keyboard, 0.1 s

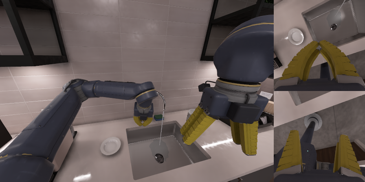R 207 226 184, 0 100 0, 98 0 -19, 110. L 32 361 431, -1 93 37, 100 4 -7, 0. Camera 1525, 0 36 93, 100 0 0

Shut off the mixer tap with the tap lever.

L> d9 f13 w17 i2
